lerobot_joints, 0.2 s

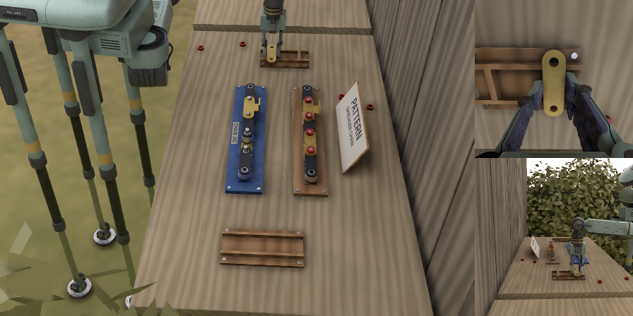R joints -104 101 83 103 78 94 81, 531 386 36, 0 0 -100, -99 -15 0, 32. Torso joints 618. Base. Camera 777 -1319 1125, -16 71 -68, 98 21 -1
{"j1.pos": -104.3, "j2.pos": 100.8, "j3.pos": 83.0, "j4.pos": 103.0, "j5.pos": 77.8, "j6.pos": 94.3, "j7.pos": 81.4, "grip.pos": 26, "t1.pos": 617.6, "forward.pos": 0.0, "left.pos": 0.0, "turn_left.pos": 0.0}

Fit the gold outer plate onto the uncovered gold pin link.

{"j1.pos": -104.3, "j2.pos": 100.8, "j3.pos": 83.0, "j4.pos": 103.0, "j5.pos": 77.8, "j6.pos": 94.3, "j7.pos": 81.4, "grip.pos": 16, "t1.pos": 617.6, "forward.pos": 0.0, "left.pos": -0.1, "turn_left.pos": 0.0}
